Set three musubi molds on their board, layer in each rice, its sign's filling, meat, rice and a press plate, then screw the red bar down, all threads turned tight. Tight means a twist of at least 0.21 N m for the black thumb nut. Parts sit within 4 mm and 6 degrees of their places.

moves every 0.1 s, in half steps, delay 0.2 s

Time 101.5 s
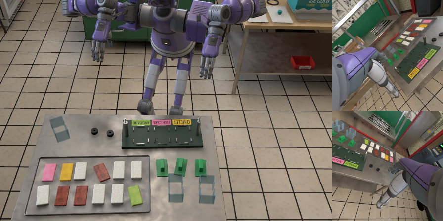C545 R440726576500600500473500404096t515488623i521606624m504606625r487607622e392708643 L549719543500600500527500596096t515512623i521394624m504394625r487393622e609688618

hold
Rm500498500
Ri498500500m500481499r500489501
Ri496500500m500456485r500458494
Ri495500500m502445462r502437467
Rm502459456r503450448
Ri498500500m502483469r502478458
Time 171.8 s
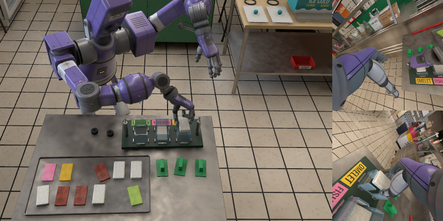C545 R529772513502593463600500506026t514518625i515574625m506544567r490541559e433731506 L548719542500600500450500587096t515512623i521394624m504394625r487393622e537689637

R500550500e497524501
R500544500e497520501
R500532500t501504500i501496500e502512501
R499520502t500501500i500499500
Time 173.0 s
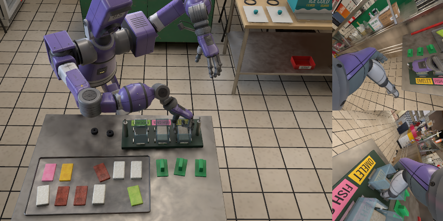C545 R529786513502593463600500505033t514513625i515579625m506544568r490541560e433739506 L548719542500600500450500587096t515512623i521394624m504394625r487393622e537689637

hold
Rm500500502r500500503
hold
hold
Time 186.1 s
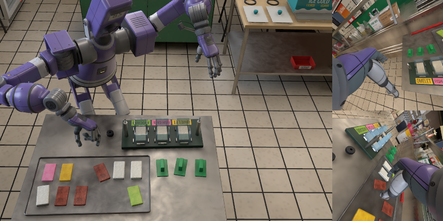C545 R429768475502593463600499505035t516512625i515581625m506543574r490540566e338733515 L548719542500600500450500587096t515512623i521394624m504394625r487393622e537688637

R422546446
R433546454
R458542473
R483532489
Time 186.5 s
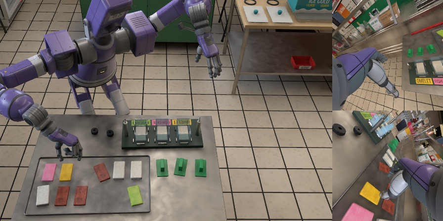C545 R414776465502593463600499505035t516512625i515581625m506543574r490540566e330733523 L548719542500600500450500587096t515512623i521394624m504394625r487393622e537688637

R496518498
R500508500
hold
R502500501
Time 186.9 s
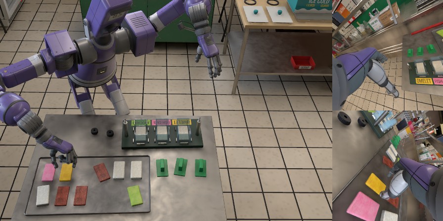C545 R408783461502593463600500505035t516512625i515581625m506543574r490540566e329733524 L548719542500600500450500587096t515512623i521394624m504394625r487393622e537688637

hold
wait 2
R500508500
R497520501
R497534501
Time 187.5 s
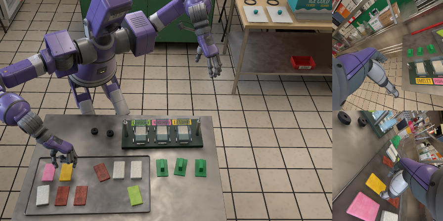C545 R409783461502593463600500505035t516512625i515581625m506543574r490540566e329733524 L548719542500600500450500587096t515512623i521394624m504394625r487393622e537688637

R497540501t500503500i500497500
R500538500t500505500i500495500
R500528500
R500514500t500504500i500495500
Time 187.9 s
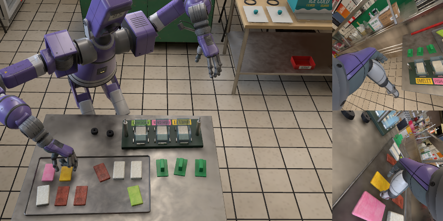C545 R408790462502593463600500505033t516514625i515580625m506543574r490540566e329734524 L548719542500600500450500587096t515512623i521394624m504394625r487393622e537688637

Rt500504500i500495500
R500502500i500495500
Rt500502500i500498500
Rt501504499i501497499m500500498r500500498
Rt501505499i501496499m500500497r500500497
Rm500500497
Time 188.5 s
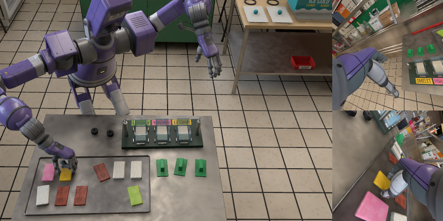C545 R408792462502593463600500505028t515516625i515575626m506543574r490540566e329735524 L548719542500600500450500587096t515512623i521394624m504394625r487393622e537688637

R500500500i500496500m500500497r500501498
hold
R500498500
R500494500
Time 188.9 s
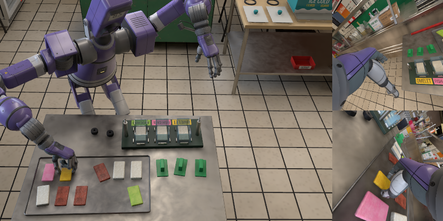C545 R408793462502593463600500505026t515518624i515574625m506543571r490540563e329735524 L548719542500600500450500587096t515512623i521394624m504394625r487393622e537688637

R500486500
R502474501
R512448503
R526426511
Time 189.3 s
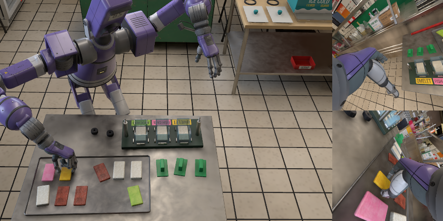C545 R408791462502593463600500505026t515518624i515574625m506543569r490541562e329734524 L548719542500600500450500587096t515512623i521394624m504394625r487393622e537688637

R556428523
R581446535
R598468541e544500450
R605480545
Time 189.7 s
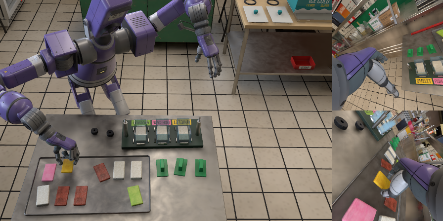C545 R414779464502593463600500505025t515518624i515573625m506543569r490541562e330734522 L548719542500600500450500587096t515512623i521394624m504394625r487393622e537688637

R609488546
R609492546
R607492546
R609490546
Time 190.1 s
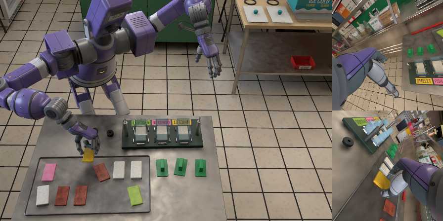C545 R435774473502593463600500505025t515518624i515573625m506543569r490541562e341734512 L548719542500600500450500587096t515512623i521394624m504394625r487393622e537688637

R607490546t499504500i500496500r500500499
R605490545e602496456
R605490545e607492463
R608490548500498500500i501496499e611494470
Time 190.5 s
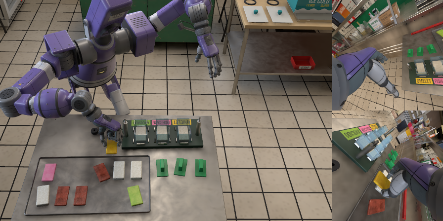C545 R454772481502593463600500505025t515518624i515573625m506543569r490541562e359736501 L548719542500600500450500587096t515512623i521394624m504394625r487393622e537688637

R606490547e613494479
R604492547
R605490545
R605490545
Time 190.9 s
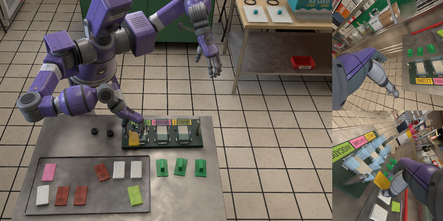C545 R479770492501593464600500505024t514519624i515573625m506543569r490541561e382735494 L548719542500600500450500587096t515512623i521394624m504394625r487393622e537688637

R607490546
R605490545e608486521
R607490546e606482529
R605490545
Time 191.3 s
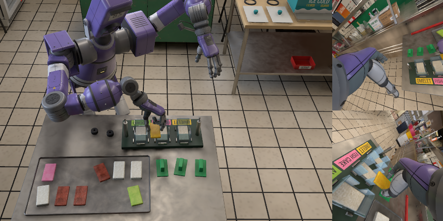C545 R501768501501593463600501505024t514519624i516572625m506543569r490541561e406734495 L548719542500600500450500587096t515512623i521394624m504394625r487393622e537688637

R597498543
R583506536
R552518521
R524524510
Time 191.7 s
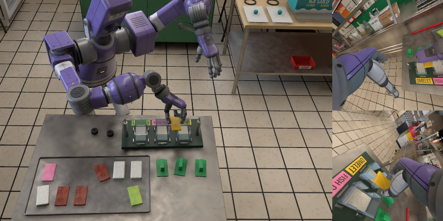C545 R520767509501593463600501505024t514519624i516572625m506543569r490541561e427731502 L548719542500600500450500587096t515512623i521394624m504394625r487393622e537688637

R504518500
Rt501504500
hold
R500500500
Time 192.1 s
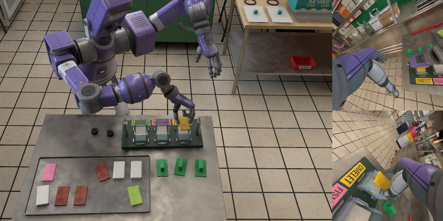C545 R529770513502593463600500505024t514519624i516572625m506543569r490541561e434733506 L548719542500600500450500587096t515512623i521394624m504394625r487393622e537688637

hold
hold
R498508499
R499518497
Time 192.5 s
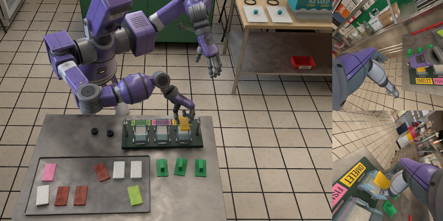C545 R529771513502593463600500505024t515519625i516572625m506543569r490541561e434733506 L548719542500600500450500587096t515512623i521394624m504394625r487393622e537688637

R499532497
R501542498e498516499
R500546500
R500544500
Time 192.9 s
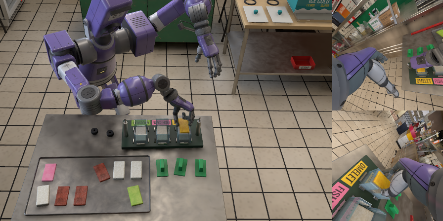C545 R529775513502593463600500505024t515519625i516572625m506543569r490541561e433736506 L548719542500600500450500587096t515512623i521394624m504394625r487393622e537688637

R497536501
R500526500t501503500i500498500
R500514500t500501500i500499500
R500504500t500499500i500501500
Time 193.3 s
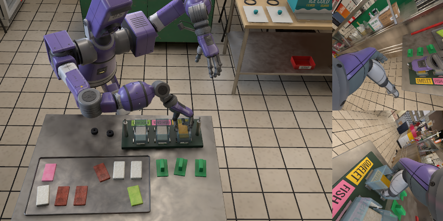C545 R529783513502593463600500505024t515519625i516572625m506543569r490541561e433740506 L548719542500600500450500587096t515512623i521394624m504394625r487393622e537688637

Rt500498500i500501500
Rt500498500i500502500
Rt500497500i500502500
R500500500t500495500i500505500m500500501r500500501
Ri500505500m500500503r500499503
